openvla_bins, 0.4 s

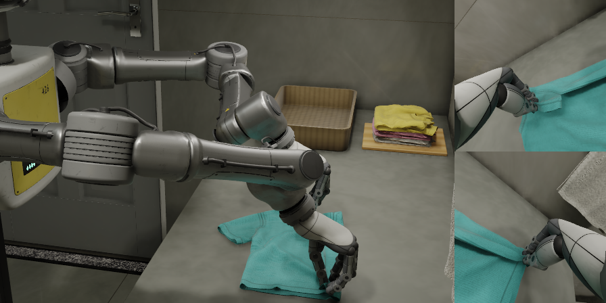R 188 235 1238, 0 92 38, 98 8 -19, 0, tips 17 40 135, 25 53 135, 6 53 135, -11 52 131. L 176 115 1461, 0 92 38, -100 4 -9, 0, tips 17 -42 135, 26 -55 136, 6 -55 136, -11 -51 131. Base. Camera 726, 0 -92 -38

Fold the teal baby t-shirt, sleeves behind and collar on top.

125 133 131 128 128 128 0 128 128 128 128 128 128 128 128 128 128 128 128 119 143 137 129 123 126 0 128 128 128 128 128 128 128 128 128 128 128 128 128 128 128
